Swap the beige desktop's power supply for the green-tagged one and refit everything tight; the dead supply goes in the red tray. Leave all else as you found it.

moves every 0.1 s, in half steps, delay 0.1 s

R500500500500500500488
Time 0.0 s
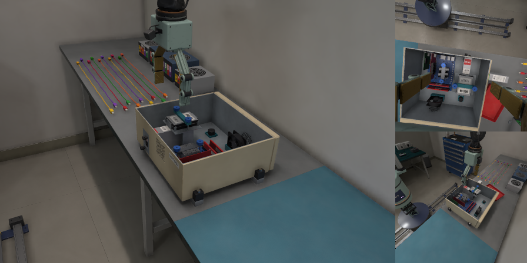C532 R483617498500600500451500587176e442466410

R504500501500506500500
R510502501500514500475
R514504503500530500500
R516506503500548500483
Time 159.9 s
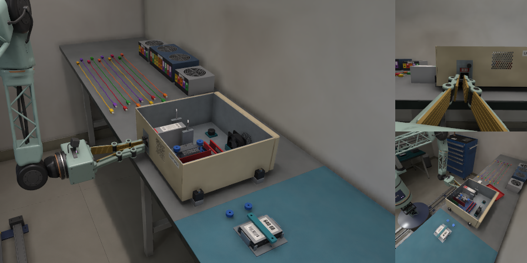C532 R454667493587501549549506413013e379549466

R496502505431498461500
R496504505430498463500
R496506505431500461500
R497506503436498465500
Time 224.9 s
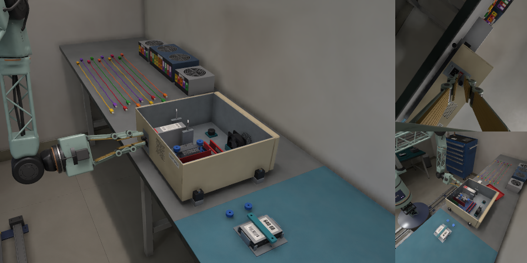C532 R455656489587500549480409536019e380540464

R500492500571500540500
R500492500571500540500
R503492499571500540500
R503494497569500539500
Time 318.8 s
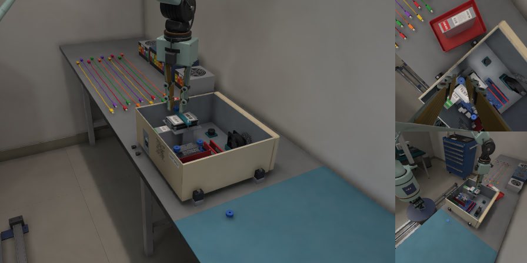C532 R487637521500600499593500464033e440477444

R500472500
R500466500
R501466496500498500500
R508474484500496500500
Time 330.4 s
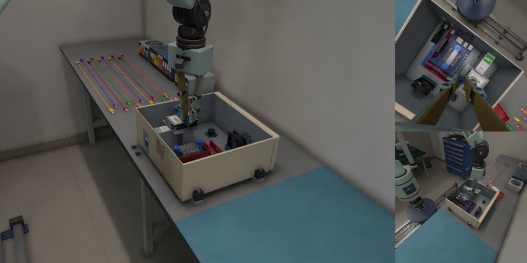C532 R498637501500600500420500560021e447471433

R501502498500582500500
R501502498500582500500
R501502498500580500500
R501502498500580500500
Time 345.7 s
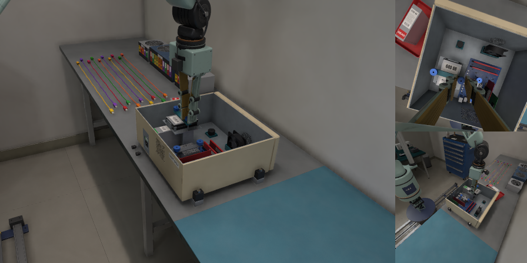C532 R498637501500600500562499422023e447471433

R500500500500582500500
R500500500500582500491
R500500500500580500500
R500500500500580500500
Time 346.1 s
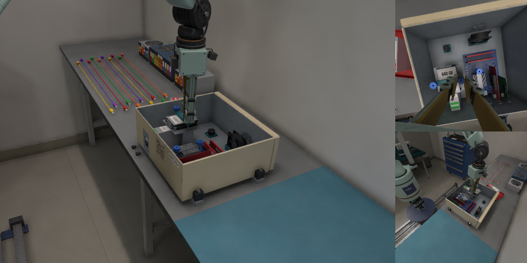C532 R498637501500600499512499401022e447471433

R500500500500580500500
R500498500500574500500
R500498500500554500500
R500498500500536500500
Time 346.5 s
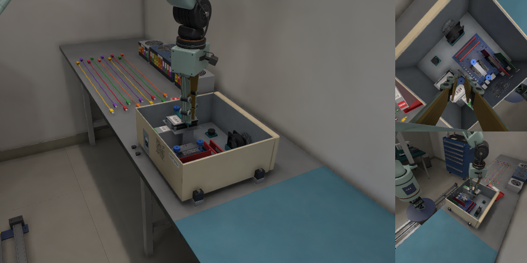C532 R498637501500600499455499411022e447471433

R502498501500528500500
R502498501500526500500
R502500501501526498500
R500500500501526498500
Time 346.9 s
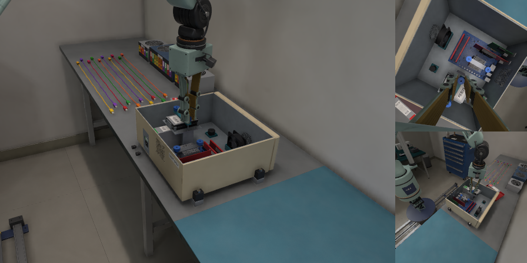C532 R498637501500600499434499425022e447471433

R502500501500526500500
R502500501502528501500
R502500501500546500500
R502498501501568498500
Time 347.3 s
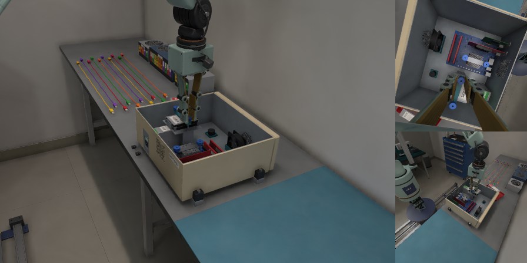C532 R498637501500600500420500439022e447471432

R502498501501578498500
R502500501500580500500
R502500501500582500500
R502500501501580498500
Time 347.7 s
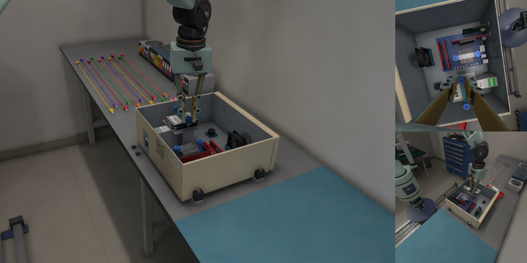C532 R498637501500600500400500490022e447471433

R502500501503580499500
R502500501501580498500
R504500501500580500500
R504500501500580500500
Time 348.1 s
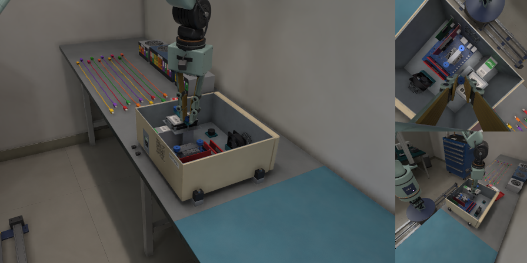C532 R498637501500600500412500548022e447471432

R504500501501582498500
R502500501501582498500
R504500501501580498500
R504500501500580500500
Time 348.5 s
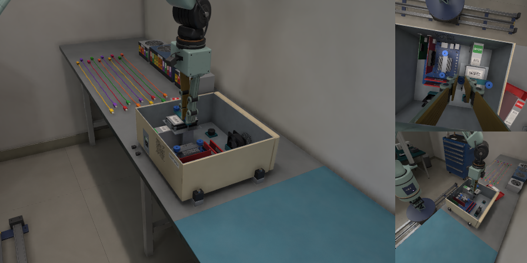C532 R498637501500600500456500590022e447471433

R504500501501580498500
R504500499501580498500
R504500499501580498500
R504500499500580500500
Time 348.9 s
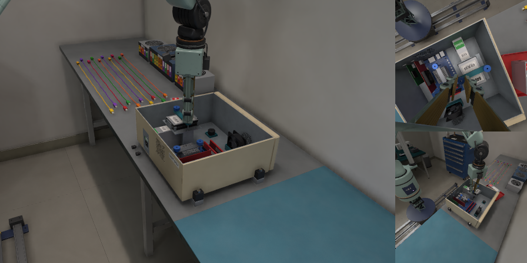C532 R498637501500600500515500599022e447471433

R503500499500580500500
R503500499501580498500
R503500499501580498500
R503500499501582498500
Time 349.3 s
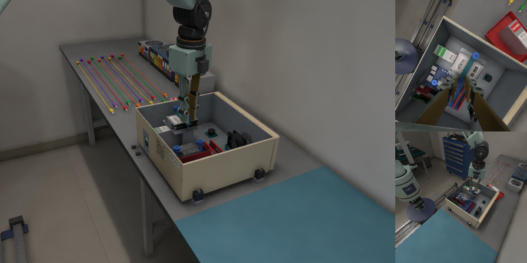C532 R498637501500600500568500573022e447471433

R503500499500570500500
R503500499500546500500
R503498499501532498500
R503498499500528500500
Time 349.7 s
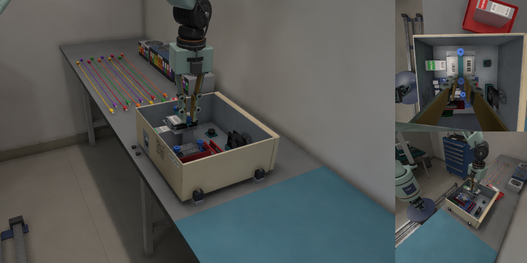C532 R498637501500600500595500532022e447471433

R503498499500526500500
R503498499499526497500
R503498499498526499500
R503498499500526500500
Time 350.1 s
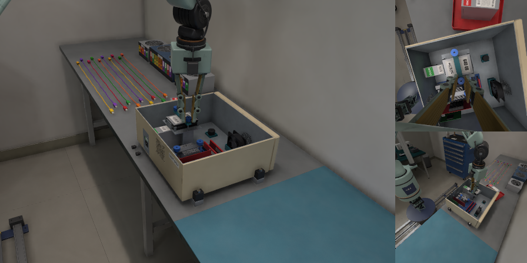C532 R498637501500600500599500512022e447471433

R503498499501534498500
R503500499501554498500
R503500499500572500500
R503500499500564500500
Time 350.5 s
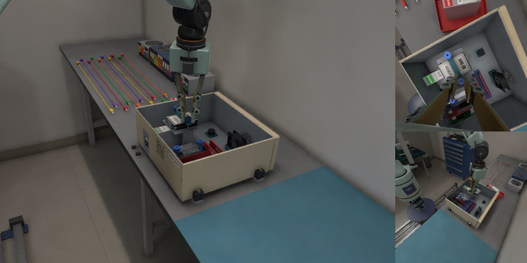C532 R498637501500600500599500483022e447471433

R503500499500534500500
hold
hold
R500500500500500500500
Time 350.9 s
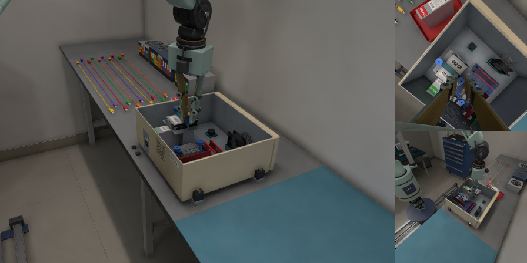C532 R498637501500600500589500455022e447471433

hold
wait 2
R501500498500464500510
R503500499500432500506
R503500499500418500500
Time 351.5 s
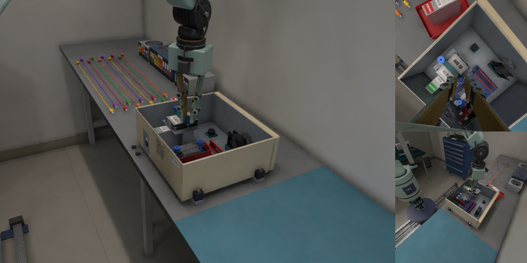C532 R498637501500600500596500470024e447471433

R500500500500418500500
R498500499500420500500
R500500500500420500500
R500500500500420500500
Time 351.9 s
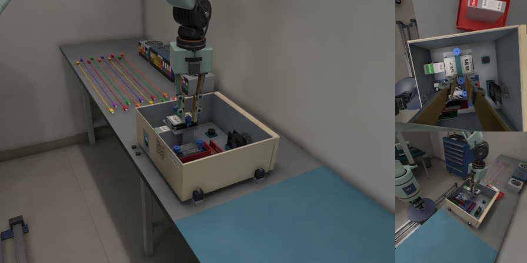C532 R498637501500600500595500530028e447471432

R500500500500420500500
R500500500500420500500
R500500500500420500500
R500500500500420500500
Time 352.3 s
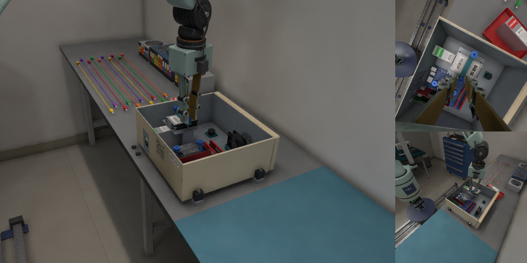C532 R498637501500600500561500579028e447471432

R500500500500420500500
R500500500498420499500
R500500500498420499500
R500500500500420500500
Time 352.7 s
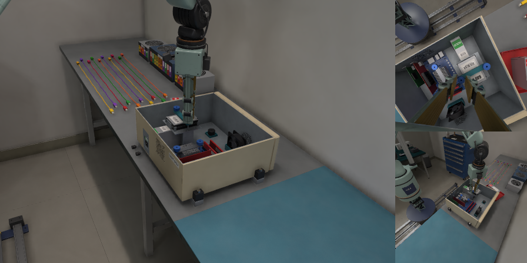C532 R498637501500600500505500600028e447471433

R500500500500420500500
R500500500500420500500
R500500500500420500500
R501500498500420500500
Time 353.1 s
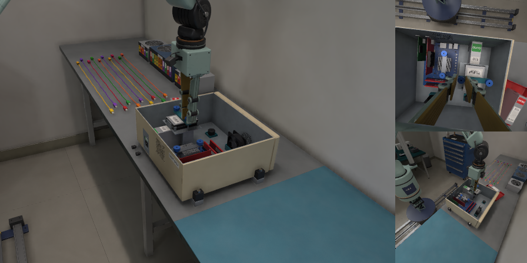C532 R498637501500600500447500585028e447471433

R500500500500420500500
R500500500500420500500
R500500500498420499500
R500500500498420499500
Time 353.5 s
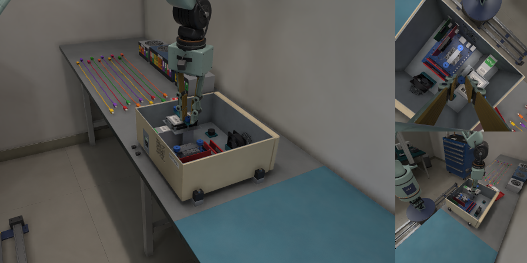C532 R499637501500600500408500540028e447471432

R499500502500420500500
R500500500499420502500
R501498498500420500500
R500500500500422500500
